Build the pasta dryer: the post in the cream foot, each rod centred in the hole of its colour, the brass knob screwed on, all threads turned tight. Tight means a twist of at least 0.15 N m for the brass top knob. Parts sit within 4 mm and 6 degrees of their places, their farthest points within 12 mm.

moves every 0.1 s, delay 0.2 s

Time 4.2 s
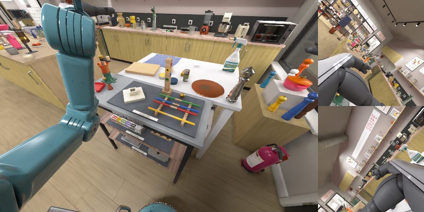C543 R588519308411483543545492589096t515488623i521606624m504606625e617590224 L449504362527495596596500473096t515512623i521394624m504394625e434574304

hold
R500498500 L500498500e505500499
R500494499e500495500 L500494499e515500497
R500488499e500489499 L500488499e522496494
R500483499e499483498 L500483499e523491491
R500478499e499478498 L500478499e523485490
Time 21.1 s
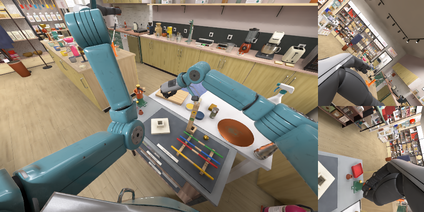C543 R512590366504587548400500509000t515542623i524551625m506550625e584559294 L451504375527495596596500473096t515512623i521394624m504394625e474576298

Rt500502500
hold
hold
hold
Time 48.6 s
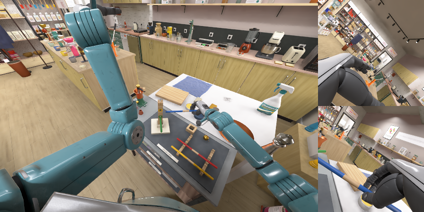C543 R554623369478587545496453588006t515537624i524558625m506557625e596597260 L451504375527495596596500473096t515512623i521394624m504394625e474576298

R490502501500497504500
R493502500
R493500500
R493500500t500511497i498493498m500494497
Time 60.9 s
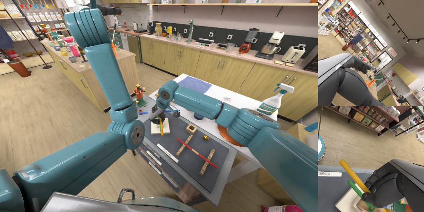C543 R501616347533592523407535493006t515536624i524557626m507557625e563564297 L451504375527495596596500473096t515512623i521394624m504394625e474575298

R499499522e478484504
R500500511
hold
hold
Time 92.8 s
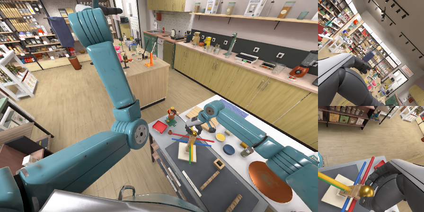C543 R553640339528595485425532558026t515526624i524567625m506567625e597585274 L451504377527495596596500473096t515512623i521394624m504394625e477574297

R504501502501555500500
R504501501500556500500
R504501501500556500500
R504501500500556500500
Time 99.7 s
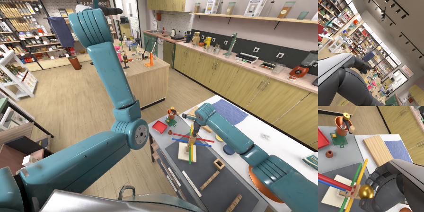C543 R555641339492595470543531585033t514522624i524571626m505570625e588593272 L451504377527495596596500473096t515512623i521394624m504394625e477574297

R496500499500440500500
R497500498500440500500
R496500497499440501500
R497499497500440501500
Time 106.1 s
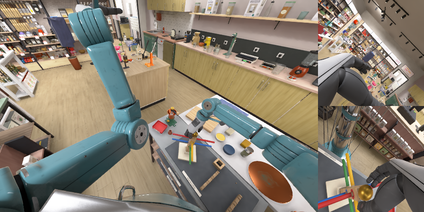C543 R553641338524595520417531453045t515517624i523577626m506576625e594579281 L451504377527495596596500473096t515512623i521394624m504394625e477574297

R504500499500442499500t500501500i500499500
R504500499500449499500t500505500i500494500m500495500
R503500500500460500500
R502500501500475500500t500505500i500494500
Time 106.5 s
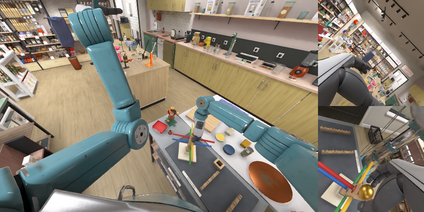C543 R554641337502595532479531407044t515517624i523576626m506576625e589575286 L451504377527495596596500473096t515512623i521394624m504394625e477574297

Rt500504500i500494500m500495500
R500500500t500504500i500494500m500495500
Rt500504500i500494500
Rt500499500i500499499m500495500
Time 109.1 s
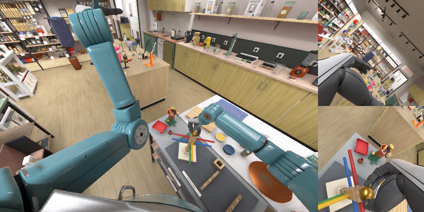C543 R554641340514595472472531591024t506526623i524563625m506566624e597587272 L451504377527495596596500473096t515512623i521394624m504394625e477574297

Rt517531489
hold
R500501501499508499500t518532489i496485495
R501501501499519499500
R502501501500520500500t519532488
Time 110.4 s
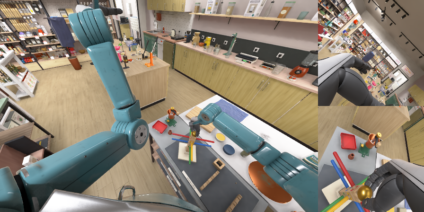C543 R554640340508595471490530595023t510526624i524564625m506563624e596588272 L451504377527495596596500473096t515512623i521394624m504394625e477574297

R499502499
hold
hold
hold
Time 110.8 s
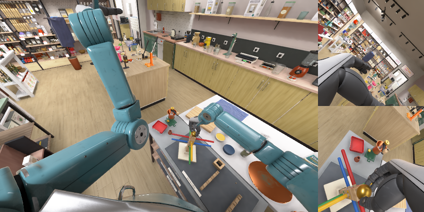C543 R554640340513595472474530592023t515526624i523566626m506562624e597587272 L451504377527495596596500473096t515512623i521394624m504394625e477574297

R501502499
R503502498
hold
hold
hold
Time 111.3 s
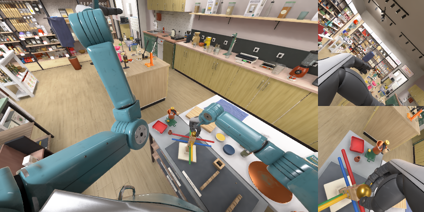C543 R555640340513595472473530592024t516526624i523566626m506562624e597587272 L451504377527495596596500473096t515512623i521394624m504394625e477574297

R502502500
R503502500t513532487i497480493m499492496
hold
hold
R501502499
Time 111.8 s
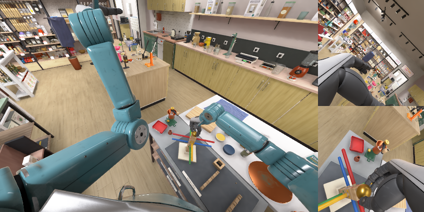C543 R555640340513595472473530592023t516526624i524566626m505562624e598587272 L451504377527495596596500473096t515512623i521394624m504394625e477574297

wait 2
Rt507517495i498490497m500496498
Rt500501500i500499500m500499500
Rt500499500i500501500m500501500
Rt501498500i500501500m500502500
Rt501499500i500502500m500503500
R500500499t501498500i500502500m500504500
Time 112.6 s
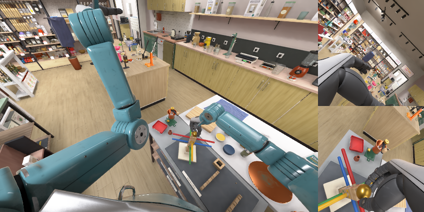C543 R556641340513595472474531592027t515523624i524568626m505563624e598587272 L451504377527495596596500473096t515512623i521394624m504394625e477574297

R500491499t500493500i500508500m500510501
R500481499t500489500i499514499m500515501
R500473497t500491500m501513501
R500471491t500495500i500505500e511490501
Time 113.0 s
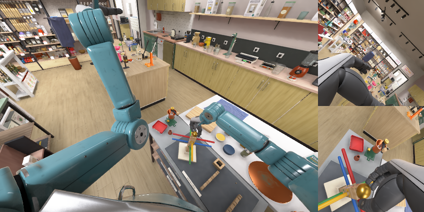C543 R556637339513595472475531592042t515517624i524576626m506572625e598586272 L451504377527495596596500473096t515512623i521394624m504394625e477574297

R501473478t500499500e517492493
R501478466i501498500e520495485
R501482461
R501485463
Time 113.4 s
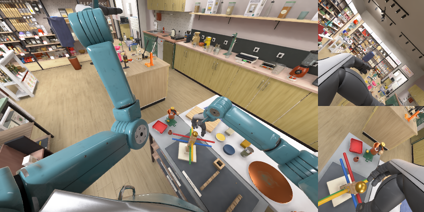C543 R556627333514595472475531592053t515513624i524581626m506580625e603583271 L451504377527495596596500473096t515512623i521394624m504394625e477574297

R501489472
R501493482
R500496492
R500499497
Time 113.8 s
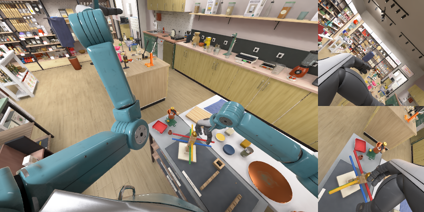C543 R556621319513595472474530592052t515513624i524580625m506580625e610582264 L451504377527495596596500473096t515512623i521394624m504394625e477574297

hold
hold
hold
hold
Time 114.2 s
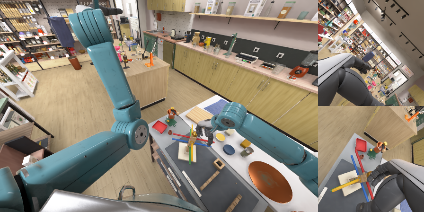C543 R556621318513595472475531592052t515513624i524580625m506580625e611582263 L451504377527495596596500473096t515512623i521394624m504394625e477574297

hold
hold
hold
hold
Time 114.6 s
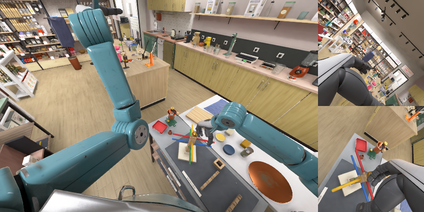C543 R556621318513595472475531592052t515513624i524580625m506580625e611582263 L451504377527495596596500473096t515512623i521394624m504394625e477574297

hold
hold
hold
hold
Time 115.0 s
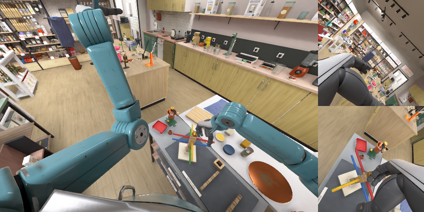C543 R556621318513595472475531592052t515513624i524580625m506580625e611582263 L451504377527495596596500473096t515512623i521394624m504394625e477574297

done
